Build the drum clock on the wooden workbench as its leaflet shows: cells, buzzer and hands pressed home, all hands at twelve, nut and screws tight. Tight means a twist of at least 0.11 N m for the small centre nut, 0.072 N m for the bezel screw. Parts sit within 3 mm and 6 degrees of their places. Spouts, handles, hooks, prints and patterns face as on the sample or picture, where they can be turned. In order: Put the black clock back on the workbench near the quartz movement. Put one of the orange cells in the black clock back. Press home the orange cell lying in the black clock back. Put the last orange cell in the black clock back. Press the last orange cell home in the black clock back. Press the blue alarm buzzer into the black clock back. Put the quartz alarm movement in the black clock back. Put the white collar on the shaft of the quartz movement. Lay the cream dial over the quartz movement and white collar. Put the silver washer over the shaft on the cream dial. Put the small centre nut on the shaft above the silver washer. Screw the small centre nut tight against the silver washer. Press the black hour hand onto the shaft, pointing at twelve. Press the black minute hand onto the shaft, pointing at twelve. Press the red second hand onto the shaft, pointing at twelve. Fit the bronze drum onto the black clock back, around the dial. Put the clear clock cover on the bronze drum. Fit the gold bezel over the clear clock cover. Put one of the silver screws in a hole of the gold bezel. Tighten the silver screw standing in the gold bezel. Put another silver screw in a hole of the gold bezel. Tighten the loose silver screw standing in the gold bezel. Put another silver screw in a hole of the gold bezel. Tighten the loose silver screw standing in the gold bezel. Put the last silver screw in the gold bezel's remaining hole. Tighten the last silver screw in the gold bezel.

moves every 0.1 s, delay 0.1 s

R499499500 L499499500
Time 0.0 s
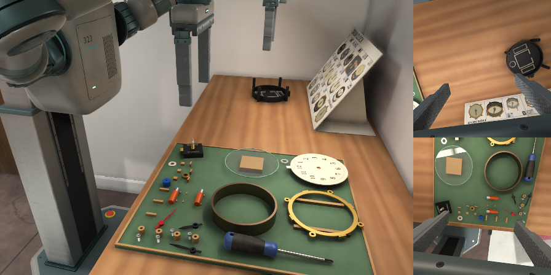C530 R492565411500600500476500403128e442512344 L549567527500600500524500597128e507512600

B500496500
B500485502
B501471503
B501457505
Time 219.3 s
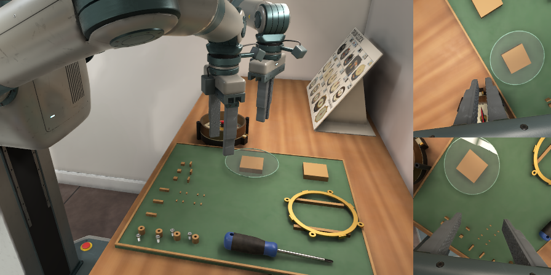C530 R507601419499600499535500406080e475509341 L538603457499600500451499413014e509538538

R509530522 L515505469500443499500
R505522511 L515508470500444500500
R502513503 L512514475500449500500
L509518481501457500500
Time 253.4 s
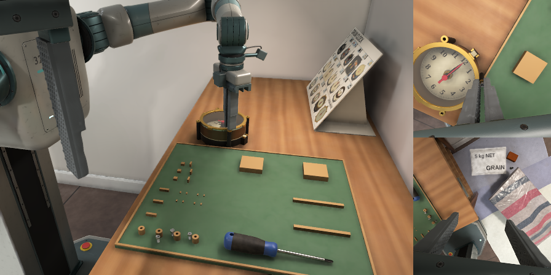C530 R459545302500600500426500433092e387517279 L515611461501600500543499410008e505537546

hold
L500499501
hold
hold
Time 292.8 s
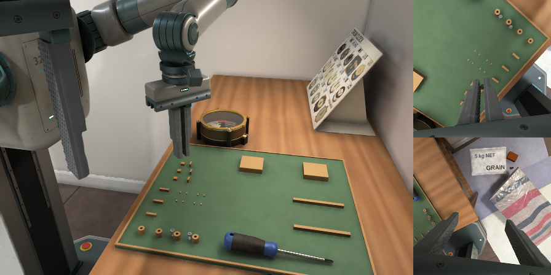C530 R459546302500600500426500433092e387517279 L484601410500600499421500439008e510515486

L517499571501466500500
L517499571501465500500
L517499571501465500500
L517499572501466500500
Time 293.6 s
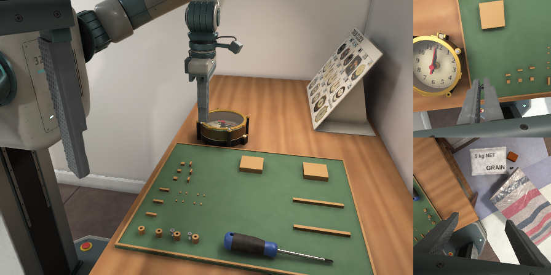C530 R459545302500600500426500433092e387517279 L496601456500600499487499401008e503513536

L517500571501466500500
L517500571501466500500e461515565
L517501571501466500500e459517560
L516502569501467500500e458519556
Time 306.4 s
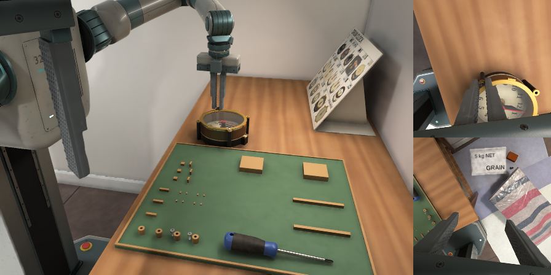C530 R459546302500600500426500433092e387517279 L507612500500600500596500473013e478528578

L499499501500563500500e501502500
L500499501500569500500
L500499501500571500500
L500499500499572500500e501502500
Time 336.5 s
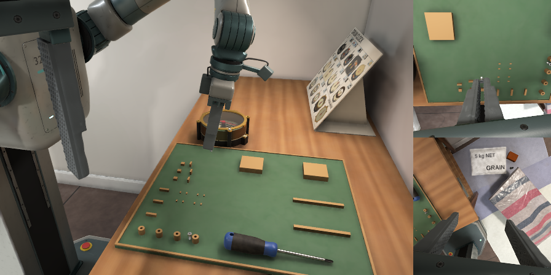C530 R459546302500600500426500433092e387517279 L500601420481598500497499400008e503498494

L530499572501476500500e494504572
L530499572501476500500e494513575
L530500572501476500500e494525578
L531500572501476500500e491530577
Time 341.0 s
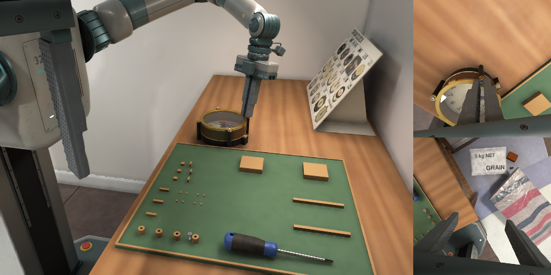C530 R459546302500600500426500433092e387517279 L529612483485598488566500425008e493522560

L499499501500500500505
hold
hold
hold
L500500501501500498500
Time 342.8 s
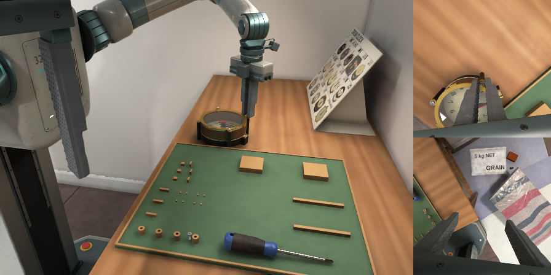C530 R459546302500600500426500433092e387517279 L530612484500600500567500426013e494520557

L499500501500445500500
L499499501500441500500e500492495
L500499501500456500500
L500499501500475500500
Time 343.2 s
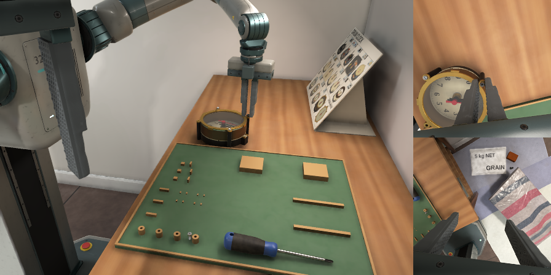C530 R459546302500600500426500433092e387517279 L530612484500600500597500474013e494519557

hold
hold
hold
hold
L499499500500523500487
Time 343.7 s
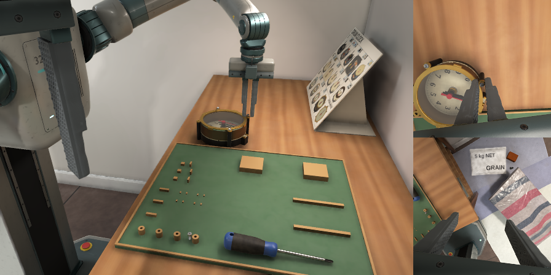C530 R459546302500600500426500433092e387517279 L530612484500600500599500488013e494517556

L499499500500545500500
L499500501500563500500e502509502
L499500501500570500500
L499500501500572500500
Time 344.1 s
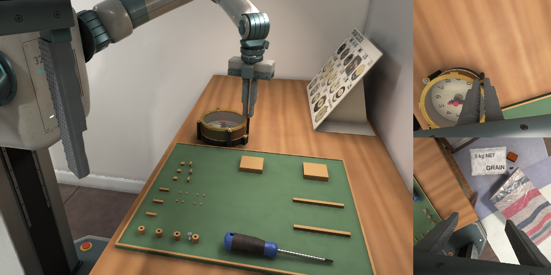C530 R459546302500600500426500433092e387517279 L530612484500600500588500452008e494519557

L499500501500572500500e502509502
L499500501499572500500
L499500501500572500500
L499500501500573500500e502508501
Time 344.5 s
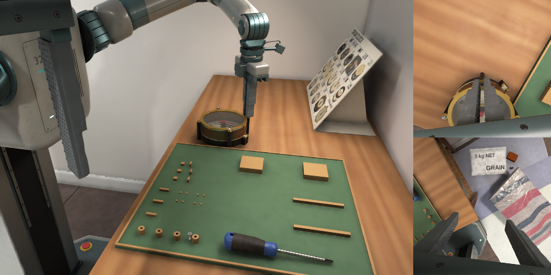C530 R459545302500600500426500433092e387517279 L530612484500600500526500403008e494522558

L499500501500573501500
L499500501500573501500
L499500501500572501500e502506500
L499500501500572500500
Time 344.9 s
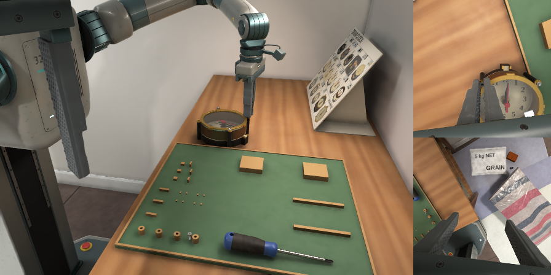C530 R459546302500600500426500433092e387517279 L530612484500600501447500415008e495525559

L499500501500572500500
L499500501500572500500e501507501
L499500501500572501500
L499500501500573501500e501505501
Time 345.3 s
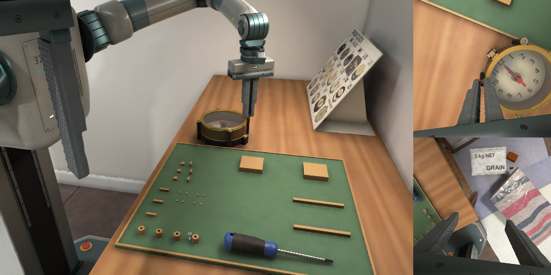C530 R459546302500600500426500433092e387517279 L530612484500600500402500480008e495527560

L499500501500573501500
L499500501500573500500
L499500501500572500500e502506499
L499500501500572500500
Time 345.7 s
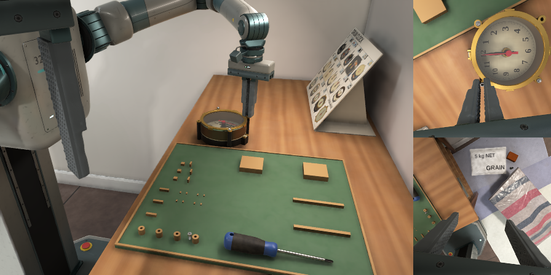C530 R459545302500600500426500433092e387517279 L530612484500600500418500558008e495529560

L499500501500572500500
L499500501500573500500e502506499
L499500501500573501500
L499500501500573500500e502503498
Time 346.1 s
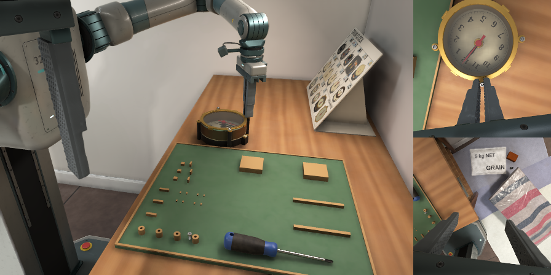C530 R459546302500600500426500433092e387517279 L530612484500600500486500599008e495531561

L499500501500569500500
L499500501500550500500
hold
hold
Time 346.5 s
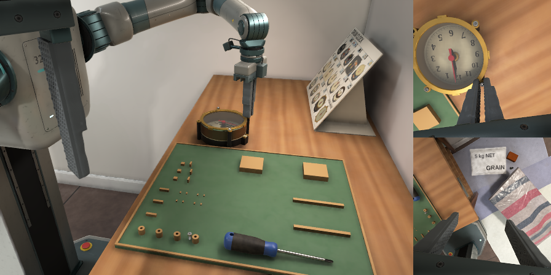C530 R459546302500600500426500433092e387517279 L530612484500600500558500582008e495532561

L499500501500503500500
hold
hold
hold
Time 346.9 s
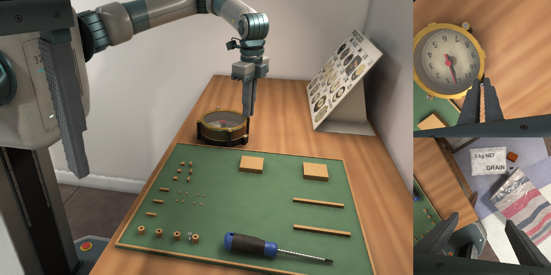C530 R459546302500600500426500433092e387517279 L530612484500600500565500576008e495532561

L499500501500477500510
L499500501500454500505e501496497
L499500501500436500500
L499499500500430500500
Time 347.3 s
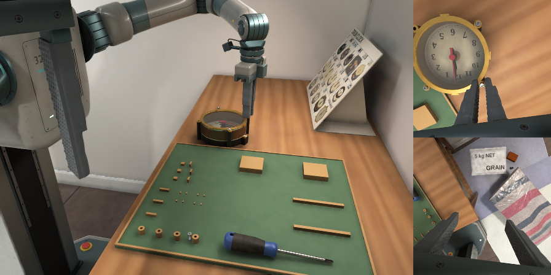C530 R459546302500600500426500433092e387517279 L530612485500600500541500591013e495532561

L499499500500428500500e501495497
L500499500500427500500
L500499500500427499500e501493496
L500499501500427499500
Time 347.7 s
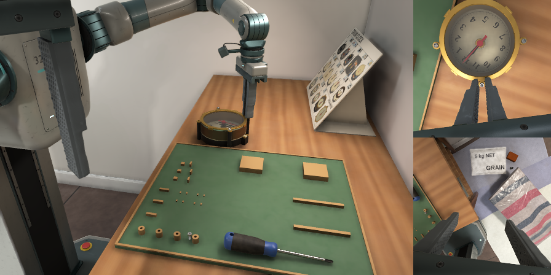C530 R459545302500600500426500433092e387517279 L530612484500600500462500593013e495530560

L499499501500427500500
L499499501500427500500e500494498
L499499501500427500500
L499499500500428499500
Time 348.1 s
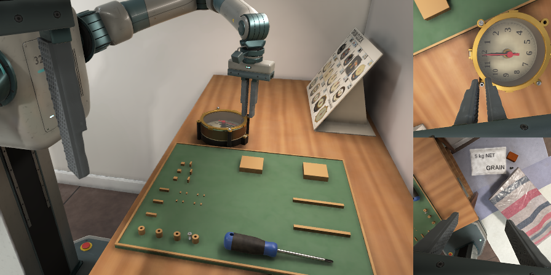C530 R459546302500600500426500433092e387517279 L530612484500600500406500535013e495529560

L499499500500427499500e500492497
L499499500500427499500
L499499501500427500500
L499499501500427500500e500494498
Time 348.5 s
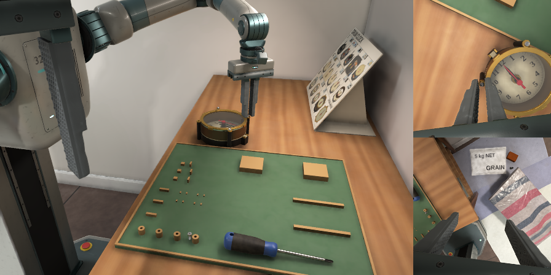C530 R459545302500600500426500433092e387517279 L530612484500600501410500456013e495526559

L500499501500427500500
L500499501500427499500e500492497
L499499501500427499500
L499499501500427499500e500491496
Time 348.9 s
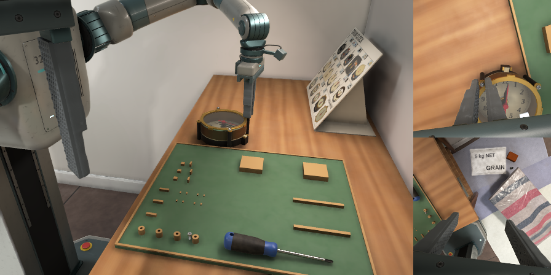C530 R459545302500600500426500433092e387517279 L530612484500600500471500404013e495524559

L499500501500427500500
L499499500500427500500
L499499501500427500500e500492495
L499499501500428500500
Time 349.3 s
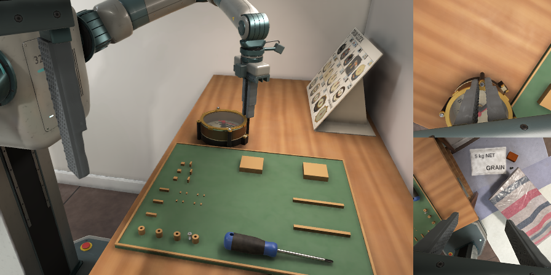C530 R459546302500600500426500433092e387517279 L530612484500600500551500414013e494522558

L499499501500428499500
L499499501500431499500e500490495
L499499501500450500500
L499499501500472500500
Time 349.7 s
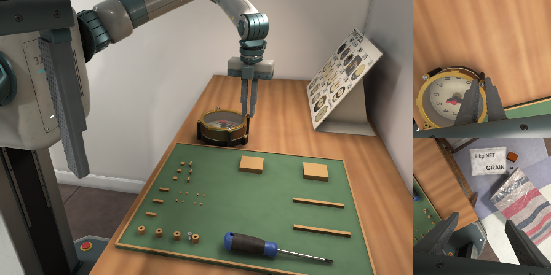C530 R459545302500600500426500433092e387517279 L530612484500600500597500476013e494519557

L499499500500489500500
hold
hold
hold
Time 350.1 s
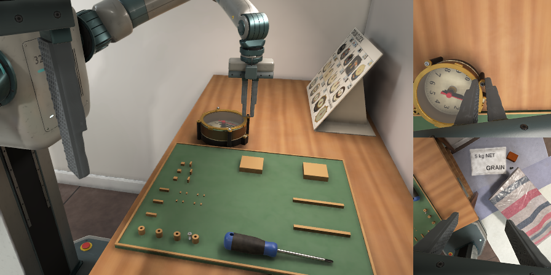C530 R459546302500600500426500433092e387517279 L530612484500600500600500492013e494517556

hold
L499500501500522500487
L499500501500545500500
L499500501500563500500e502509502
L499500501500570500500
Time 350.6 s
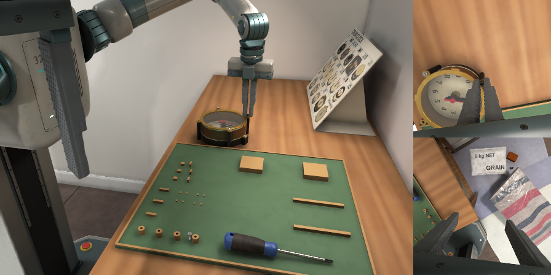C530 R459546302500600500426500433092e387517279 L530612484500600501594500465007e494518557

L499500501500572501500
L499500501500572501500e502509502
L499500501500572501500
L499500501500572500500
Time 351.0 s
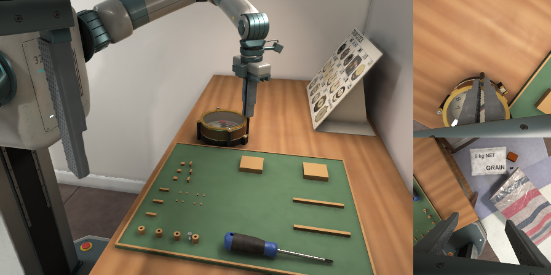C530 R459546302500600500426500433092e387517279 L530612484500600501539501408007e494521558

L499500501499572500500e501507501
L499500501499571500500
L499500501500572500500
L499500501500572500500
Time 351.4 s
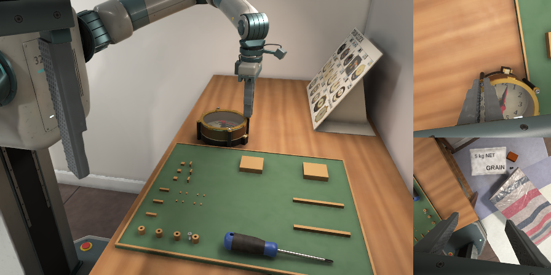C530 R459546302500600500426500433092e387517279 L530612484500600500461500408007e494524559

L499500501500572500500e502507500
L499500501500572501500
L499500501500572501500
L499500501500572501500e502507500
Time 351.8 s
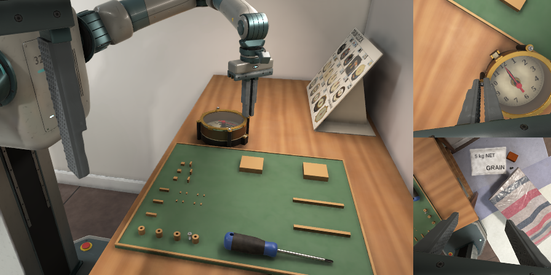C530 R459545302500600500426500433092e387517279 L530612484500600500406501465007e494526560

L499500501500572501500
L499500501500572500500
L499500501500572500500e502505499
L499500501500572500500
